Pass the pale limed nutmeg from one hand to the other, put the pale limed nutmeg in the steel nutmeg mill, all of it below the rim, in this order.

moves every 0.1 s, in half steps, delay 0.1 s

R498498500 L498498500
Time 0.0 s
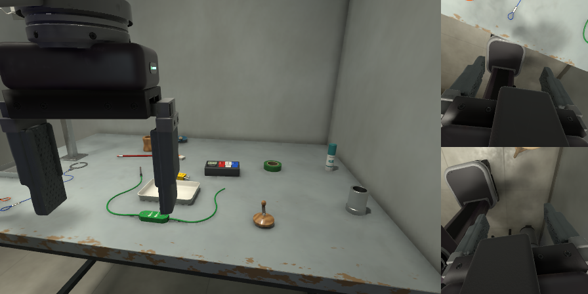C518 R473530296499600500600501502094e424426279 L372528362500600500600500501094e340438310

B503501497
B510502488
B521503476
L497502504 B531505465
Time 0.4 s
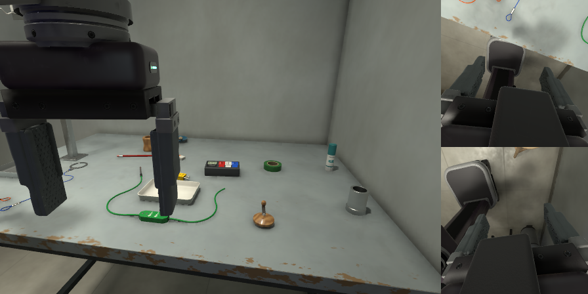C518 R473529296499600500600501499094e424426280 L374528364500600501600500498094e340438312

B540506455
B548507446
B555507438
B561508431
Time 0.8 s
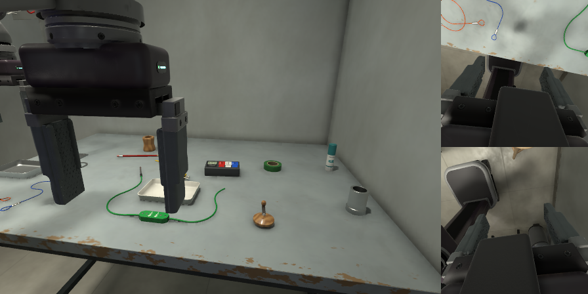C518 R475529299499600500599501485094e424426288 L387528380500600501599500484094e345438332

B565508427
B567508424
B567508424
B566508426
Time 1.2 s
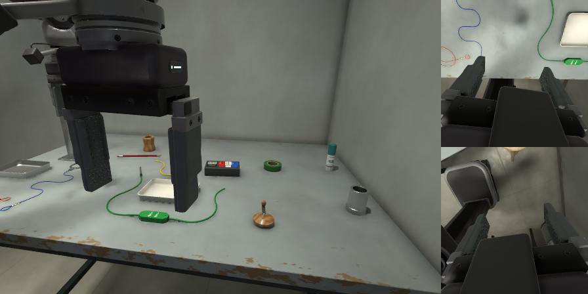C518 R478529302499600500593501463094e426426302 L411528401500600500593500462094e359438362

B563508429
B558508435
B551507442
B544506450
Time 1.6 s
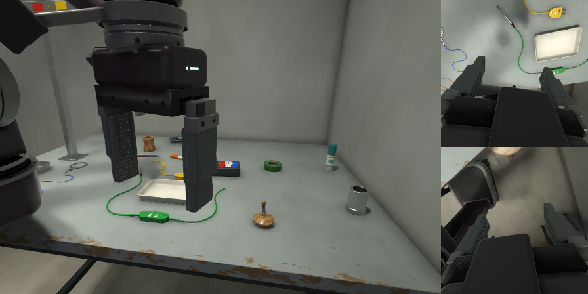C518 R483530304499600500583501445094e431426316 L437528415500600500583500444094e378438388

B535505460
B525504471
B515503483
hold
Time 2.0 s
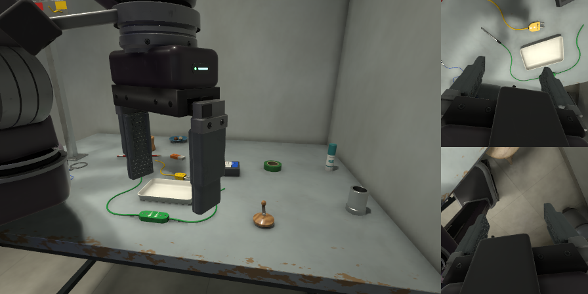C518 R485530305499600500577501436094e436426323 L451528420500600500576500435094e392438401

hold
hold
hold
hold
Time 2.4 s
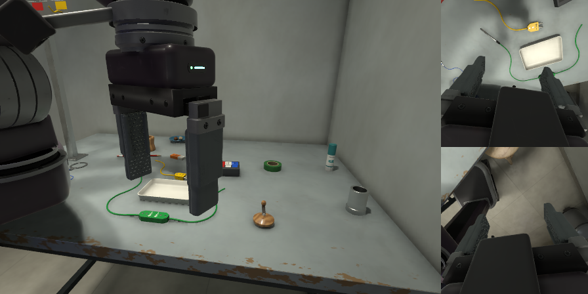C518 R484529304499600501577501436094e436426323 L451528420500600501576500435094e393438402

L511500520500502498484
L523498539503506494469
L538500560506510489500
L544504579508512487485
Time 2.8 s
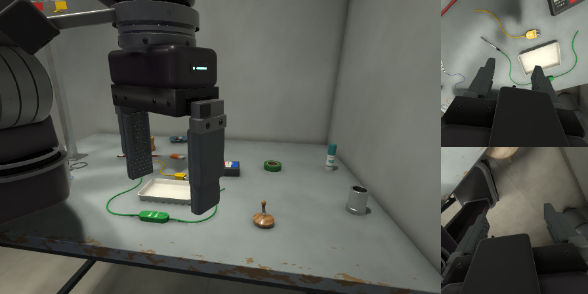C518 R485530304499600501577501436094e436426323 L456528426503600502574499433063e395439404

L544504593509512485500
L540506601509512485484
L532510603509514485500
L526512602511514484500
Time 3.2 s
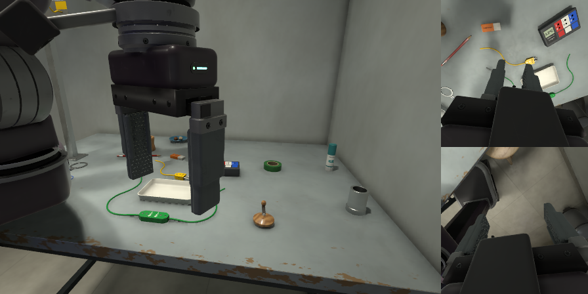C518 R485530305499600501577501436094e436426323 L465530446512599506567496426032e400445413

L519514605511514484500
L511516606511514484500
L505518605511514484500
L501520604511514484500
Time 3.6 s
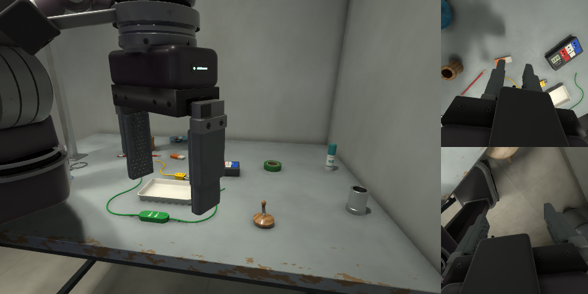C518 R485530305499600501577501436094e436426323 L469534468524596511558495419032e402453424

L495524603509514483500
L487526601509514483500
L484530601511514484500
L480534598511514484500
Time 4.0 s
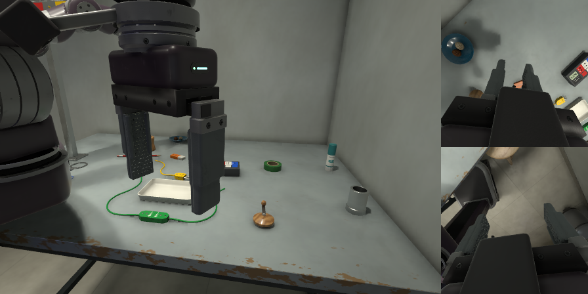C518 R485530305499600501577501436094e436426323 L468540490536592513548494413032e401462436

L475540593511514482500
L470544588514516480500
L463550581514518480500
L458556574512518480500
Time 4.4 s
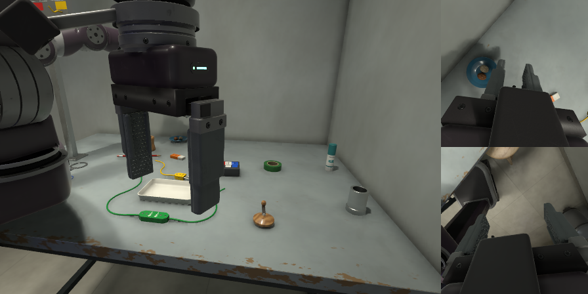C518 R485529305499600501577501436094e436426323 L463549510549586515536496407032e396474448

L455562559512516480500
L455564545512516480500
L463554526508510487500
L472540511505504495500
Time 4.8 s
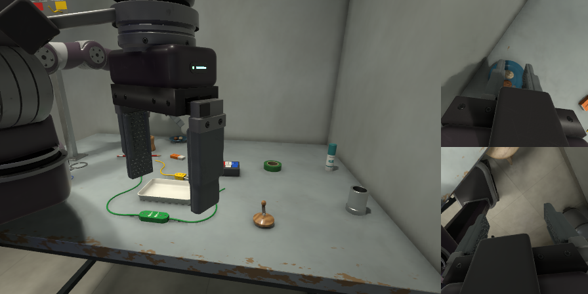C518 R485529305499600501577501436094e436426323 L454563522561578514524499403032e389487458

L484522501
hold
hold
hold
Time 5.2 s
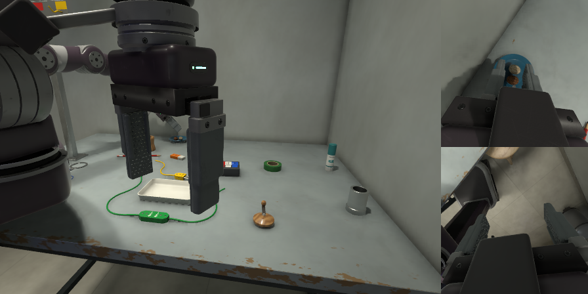C518 R485529305499600500577501436094e436426323 L451567522562577515523500403032e386491459

hold
hold
L498496498
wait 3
L505512497
L511528496500500498500
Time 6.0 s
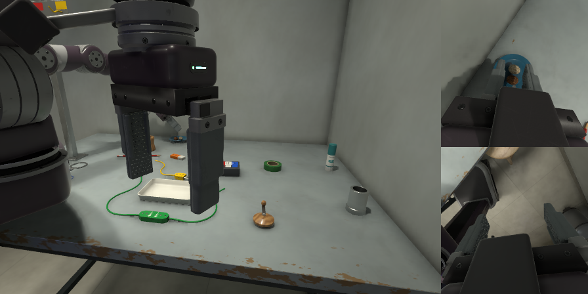C518 R485529305499600500577501436094e436426323 L451567522562577515523500403032e386491459

L511534496
L509530498
L506522499
L504516499
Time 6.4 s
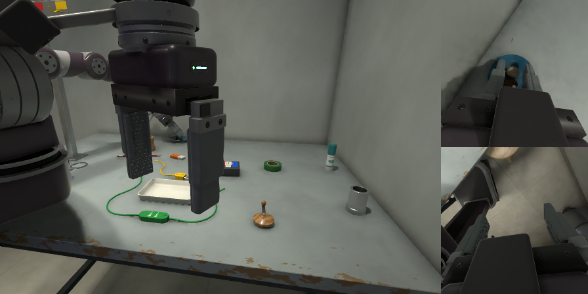C518 R485529305499600500577501436094e436426323 L454573522563576515523500403032e388497459

L504512499
L502512498
L500506500
hold
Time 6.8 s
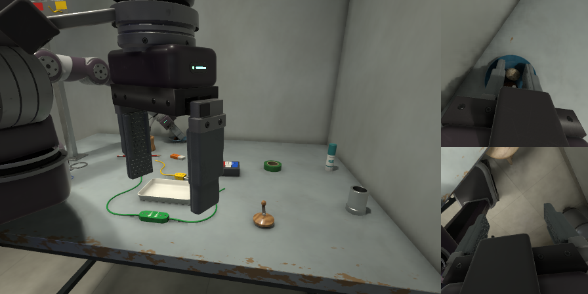C518 R485529305499600500577501436094e436426323 L455577522563576515523500403032e389501459

hold
L498498500502500500481
hold
L498498498
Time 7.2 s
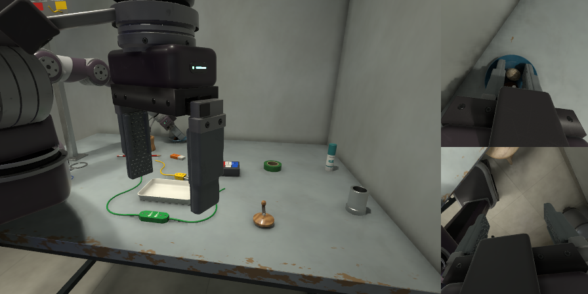C518 R485529305499600500577501436094e436426323 L455577522563576515523500403024e389501459

hold
L498494498
L499478496
L501460496
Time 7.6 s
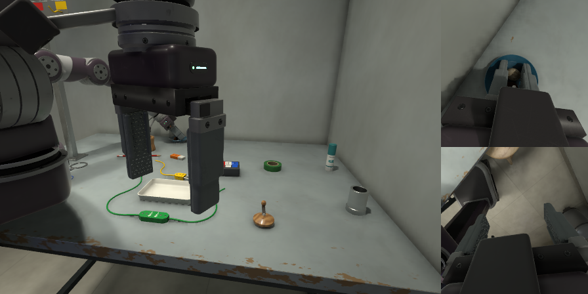C518 R485529305499600500577501436094e436426323 L455577522563576515523501403024e389500459

L507444497503490505500
R498498500500500500485 L511438496508476510500
R496498511500506502500 L515442495512468510500
R491498529501510504477 L517454495513466508500
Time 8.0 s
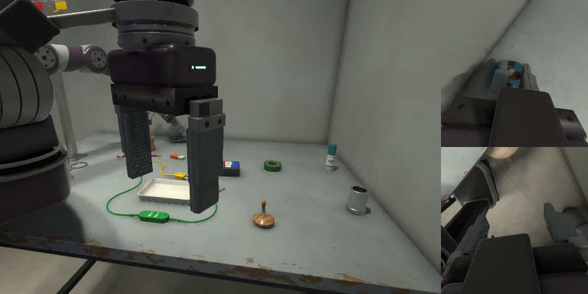C518 R485529305499600500577501436087e436426323 L456567521559578523532504405024e391488456

R485496548501516506500 L517460495512464502500
R482494564503522507485 L516462491511462498500
R480494574502526509500 L515460482508464489500
R483496572502526511500 L516462479507470485500
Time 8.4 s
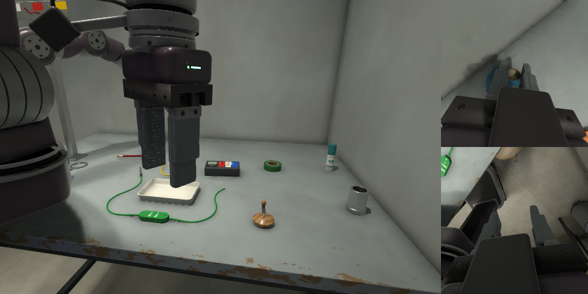C518 R482529315495600501568504427049e434426326 L460558520548576544555512418024e396476449

R488498545503516507500 L509476483504482491500
R493498515
L498498500500498500500
hold
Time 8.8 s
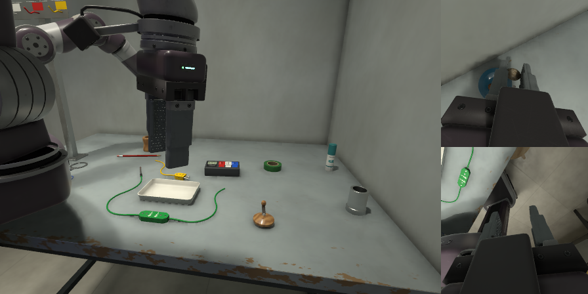C518 R480528324490600502559507419049e433426327 L463553517547571553567510427024e399471444

R498498500502500500485 L498498500
R496498509502504502500 L499496494500496498500
R493498525501510504500 L504488487500492490500
R492498535501512504500 L508480481499490484500
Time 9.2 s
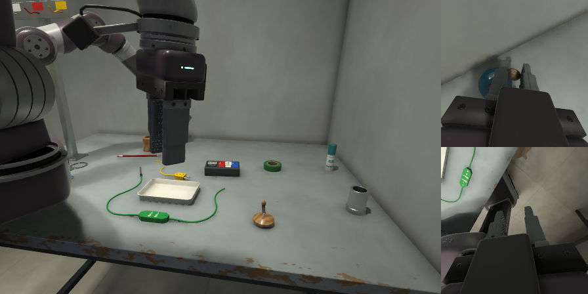C518 R479528325489599503557508419034e433426327 L463553517547570553568509428024e399470444

R491498539501514504500 L506480479497492483500
R489498549501518506500e502502502 L509476471496492477500e498476487
R486496565502524509500e508502510 L511472461493488470500
R486496575502526511500 L515472450492486466500
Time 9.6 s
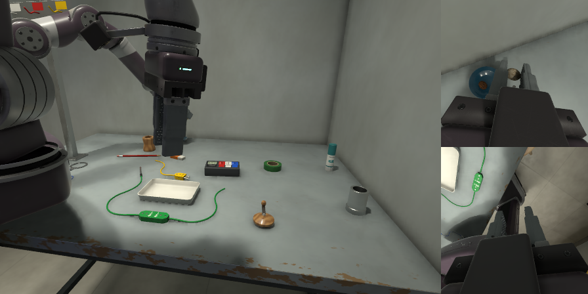C518 R478528334486599504548510413034e433426329 L465548512551565556574499433024e399466441

R486498575504528511500 L516472444490486464500
R489500573504530511500 L515474440490488464500
R489498573504528511500 L512476437490490466500
R489498573504528511500 L512480433488492465500
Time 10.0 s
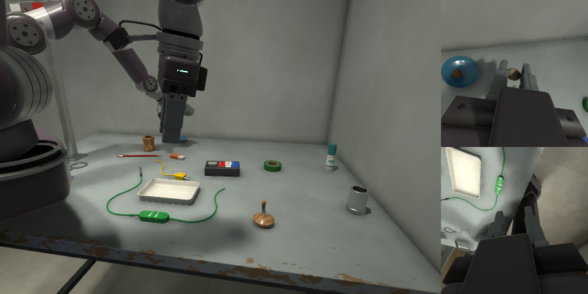C518 R475528350479598507528513405034e436426331 L468542500561554558577475442024e399459435

R489500571504528511500 L511482431486494463500
R489500569504530511500 L509484430486496463500
R489500569504530511500 L509488430484500465500
R490502567504528511500 L507490430482502466500
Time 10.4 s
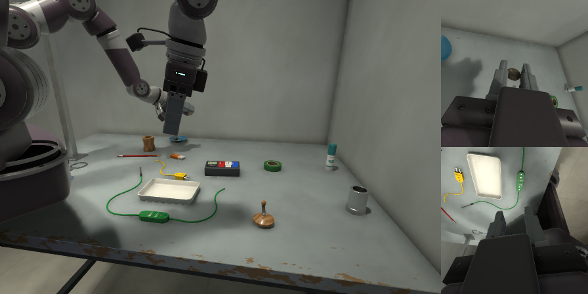C518 R473528365474596513506515401034e441427336 L471539485571541557570449450024e400456429

R492502566504528509500e512506512 L506492432482504466500e516500493
R492502564504530511500 L504494432481508468500
R492502564504530511500 L502496433481512468500
R491502561504528511500 L501496437479514468500
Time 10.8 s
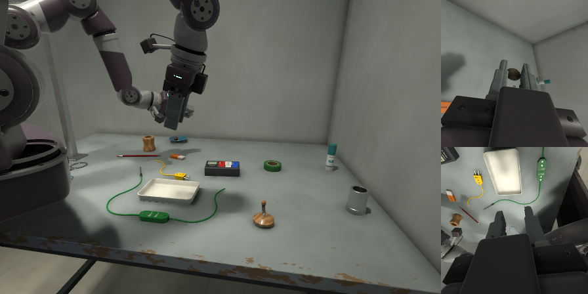C518 R471529380470593520484515403034e444429340 L472537470581530549553427457024e403456427

R491502557504528511500 L499498439477514469500
R492502555502528511500 L499500441478516474500
R494504554502530511500 L496500444478520474500
R493504552504530511500 L493500448478522476500
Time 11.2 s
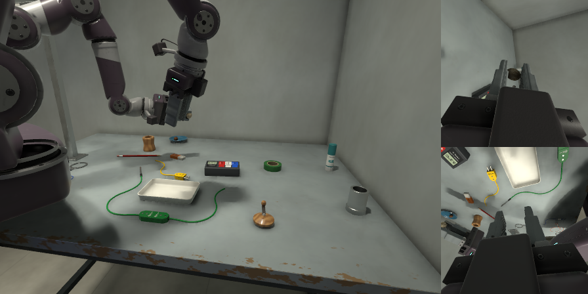C518 R470530392467591527463514408034e447431345 L472537457591519536532411466024e405459427

R493504552504528509500 L491502450478522478500
R493506548502528509500 L489502451477524480500
R492506543502528511500 L488502455477524480500
R490506543504530511500 L485502459477526482500
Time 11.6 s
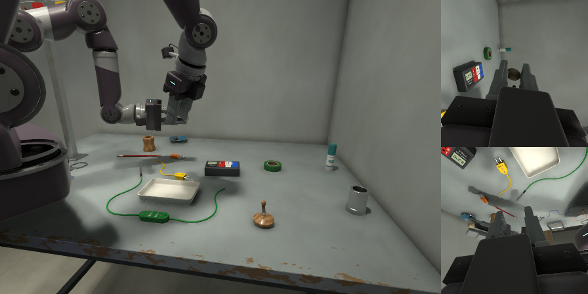C518 R469532403467588535443511418034e449433350 L471537445598508518512403479024e406464430

R490506541504530511500 L483504460477528484500
R491506537502528511500 L478502463478528486500
R492506535502528511500 L476504467478530488500
R491506529502528511500 L472502473480530488500
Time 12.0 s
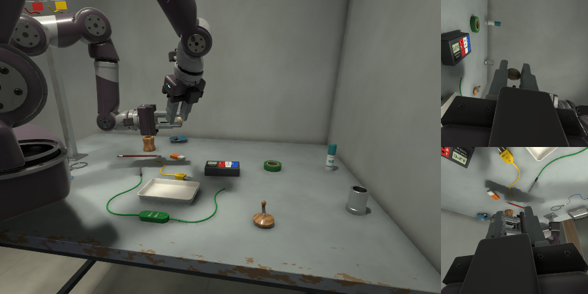C518 R467533412468585542426506433034e450435353 L467538436600498498497400496024e406471436

R491506525502524509500 L472502477481530490500
R492504519503520507500 L475502481485524493500
R494504511501514504500 L480502488491518496500
R495502505502508502500 L487500494496512499500
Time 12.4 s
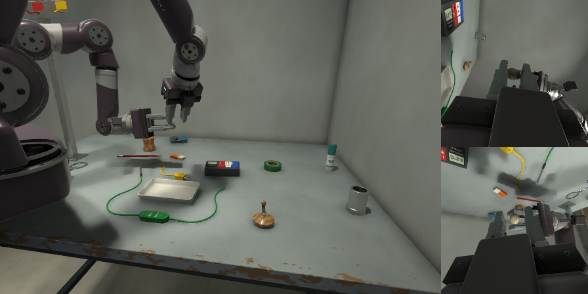C518 R465535418471582549415501447034e450436355 L462538431597489479492401512024e403476442

Le502504513
hold
hold
hold
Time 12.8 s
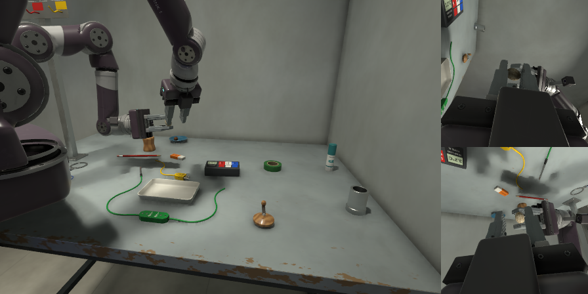C518 R465536419472582550413500450034e450436356 L460538430596488474492401515024e402477444

hold
hold
R496496497
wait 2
R496500501
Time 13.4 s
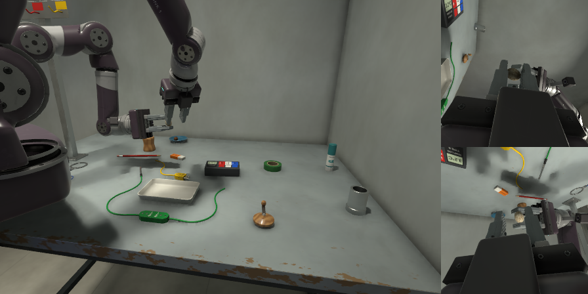C518 R465535418472582550413500450034e450436355 L460538430596489474492401514024e402477444

R488508512
R479516525
R476518530
R478514529
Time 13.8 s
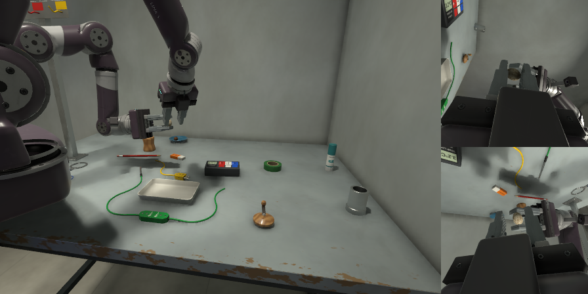C518 R462538422472582550413500450034e450437358 L460538430596489474492401514024e402477444

R482512521 L498500498500500498500
R487508516
R492504513 L498498498
R492504509
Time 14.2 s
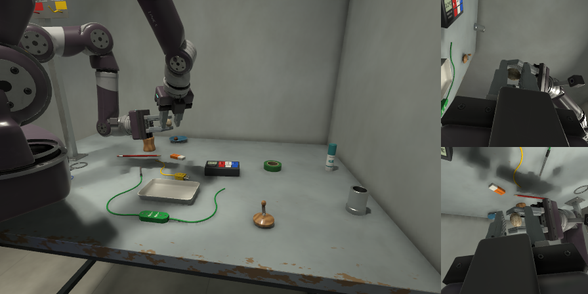C518 R459541427472582550413500450034e449439362 L460539430596488474491401514024e402477444

R495502505
hold
hold
R498498498500500500478
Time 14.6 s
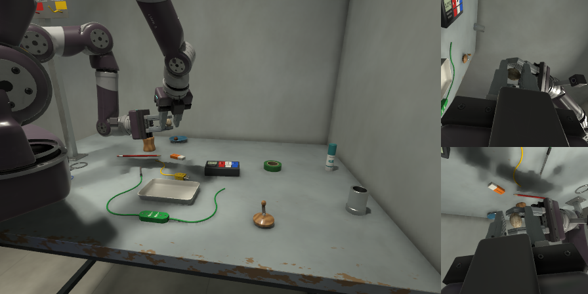C518 R458541428472582550413500450034e449440363 L460538430596488474491401514024e402477444

hold
hold
hold
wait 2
R498498498500500500504 L498498500500500500520
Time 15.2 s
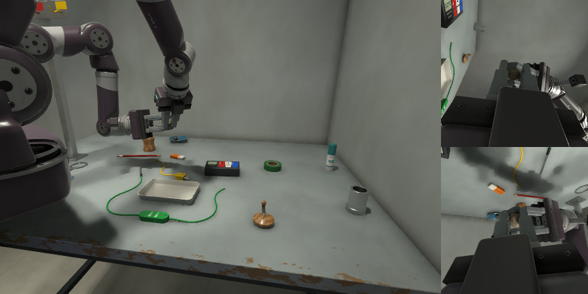C518 R458541428472582550413500450019e449440363 L460538430596488474491401514024e402477444

hold
hold
hold
R506496491 L489500504
R516490477499496496500 L472504519
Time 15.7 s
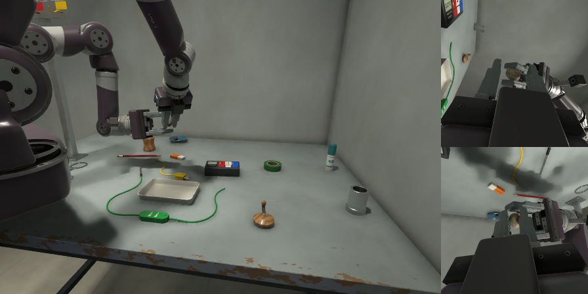C518 R458541428472582550413500450019e449440363 L460538430596488474491401514044e402477444

R534484461494492489500 L451508534498500500500
R554484449487484481500 L432512549
R574486442482480476500 L432512551
R588490441480480474500 L444510541500500500500
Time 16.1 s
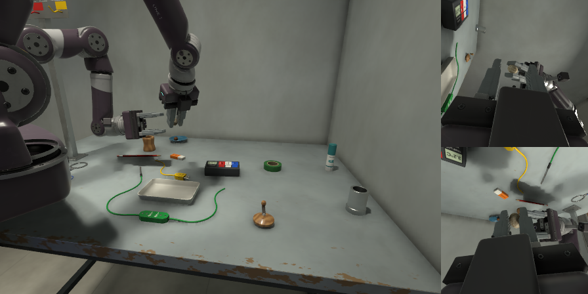C518 R465539421475586545417504445019e450437359 L450540437596488475491402515044e393479452

R598492441482480474500 L463506526
R604496442484480475500
R606498444484480475500
R607500448484482477500
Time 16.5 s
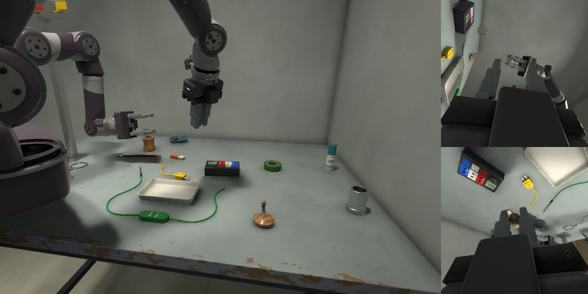C518 R486537409485594531428511432019e455437355 L442542444596488475491402515044e384481457

R607502450484484477500
R608502453484484477500
R608504455486484477500
R608506455486484479500
